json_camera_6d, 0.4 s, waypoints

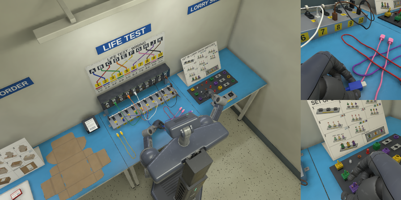R 458 -38 2000, -58 26 78, 32 -80 50, 12, tips 15 28 124, 15 66 125, 7 43 74, -10 40 66, -21 39 60. L 119 232 2036, 70 33 63, 10 83 -55, 4, tips 16 -32 125, 16 -58 126, 6 -44 67, -10 -40 59, -21 -40 54. Base. Camera 1855, -5 -54 -84
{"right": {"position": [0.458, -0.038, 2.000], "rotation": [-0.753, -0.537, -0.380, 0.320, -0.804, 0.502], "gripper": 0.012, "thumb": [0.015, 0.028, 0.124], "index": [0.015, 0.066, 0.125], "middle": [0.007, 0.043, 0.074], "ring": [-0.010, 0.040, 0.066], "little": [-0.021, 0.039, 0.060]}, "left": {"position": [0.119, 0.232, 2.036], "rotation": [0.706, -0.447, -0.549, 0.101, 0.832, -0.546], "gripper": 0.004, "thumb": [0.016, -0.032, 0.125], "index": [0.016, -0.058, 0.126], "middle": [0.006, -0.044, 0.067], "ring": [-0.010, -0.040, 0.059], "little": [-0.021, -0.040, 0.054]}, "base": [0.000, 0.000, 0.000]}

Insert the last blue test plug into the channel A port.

{"right": {"position": [0.458, -0.038, 2.000], "rotation": [-0.753, -0.537, -0.379, 0.320, -0.804, 0.502], "gripper": 0.011, "thumb": [0.014, 0.029, 0.124], "index": [0.015, 0.066, 0.125], "middle": [0.006, 0.043, 0.074], "ring": [-0.010, 0.040, 0.066], "little": [-0.021, 0.039, 0.060]}, "left": {"position": [0.110, 0.211, 2.028], "rotation": [0.681, -0.558, -0.473, 0.282, 0.797, -0.535], "gripper": 0.000, "thumb": [0.017, -0.053, 0.118], "index": [0.018, -0.041, 0.119], "middle": [0.006, -0.045, 0.063], "ring": [-0.010, -0.041, 0.057], "little": [-0.021, -0.041, 0.052]}, "base": [0.000, 0.000, 0.000]}
